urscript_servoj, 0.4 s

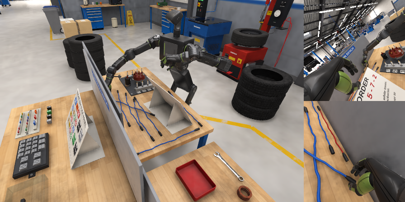R joints 68 25 -72 48 63 -45 10, 697 -201 870, 2 1 -100, 97 25 2, 25, tips 15 27 124, 24 67 125, 6 67 126, -10 40 66, -22 39 60. L joints 85 78 -62 106 133 -59 -38, 440 248 1203, 20 -41 -89, -40 79 -45, 26, tips 15 -26 124, 24 -67 125, 6 -67 125, -10 -40 66, -21 -39 60. Torso joints 457. Base. Camera 1277 968 1708, -56 -58 -59, -72 70 0
servoj([1.1793, 0.4291, -1.2481, 0.8406, 1.1025, -0.7792, 0.1732]) # right
rq_move(187) # right
set_thumb([0.015, 0.027, 0.124]) # right
set_index([0.024, 0.067, 0.125]) # right
set_middle([0.006, 0.067, 0.126]) # right
set_ring([-0.010, 0.040, 0.066]) # right
set_little([-0.022, 0.039, 0.060]) # right
servoj([1.4813, 1.3677, -1.0810, 1.8443, 2.3171, -1.0358, -0.6651]) # left
rq_move(186) # left
set_thumb([0.015, -0.026, 0.124]) # left
set_index([0.024, -0.067, 0.125]) # left
set_middle([0.006, -0.067, 0.125]) # left
set_ring([-0.010, -0.040, 0.066]) # left
set_little([-0.021, -0.039, 0.060]) # left
set_torso([0.457])
set_base([0.000, 0.000, 0.0000])

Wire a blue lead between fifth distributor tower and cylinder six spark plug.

servoj([1.1683, 0.4012, -1.2434, 0.7884, 1.1096, -0.7548, 0.1447]) # right
set_index([0.024, 0.068, 0.125]) # right
set_little([-0.021, 0.039, 0.060]) # right
rq_move(185) # left
set_ring([-0.010, -0.041, 0.066]) # left
